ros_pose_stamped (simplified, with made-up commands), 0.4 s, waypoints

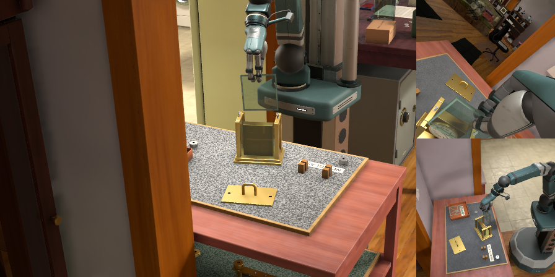R 581 219 248, 6 6 -100, 95 32 7, 0, tips 15 39 124, 21 51 126, 4 54 125. Base. Camera 2008 1218 897, -69 -58 -43, -62 78 -5
pose: {position: {x: 0.5815, y: 0.2193, z: 0.2480}, orientation: {x: 0.583, y: 0.812, z: 0.040, w: 0.007}}
gripper: {position: 0.0000}
thumb: {thumb_x: 0.0150, thumb_y: 0.0385, thumb_z: 0.1243}
index: {index_x: 0.0211, index_y: 0.0513, index_z: 0.1259}
middle: {middle_x: 0.0040, middle_y: 0.0542, middle_z: 0.1255}
base: {forward: 0.0000, left: 0.0000, turn_left: 0.000}

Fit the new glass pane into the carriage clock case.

pose: {position: {x: 0.5824, y: 0.2166, z: 0.2407}, orientation: {x: 0.586, y: 0.809, z: 0.046, w: 0.008}}
thumb: {thumb_x: 0.0169, thumb_y: 0.0554, thumb_z: 0.1178}
index: {index_x: 0.0199, index_y: 0.0393, index_z: 0.1209}
middle: {middle_x: 0.0043, middle_y: 0.0497, middle_z: 0.1236}
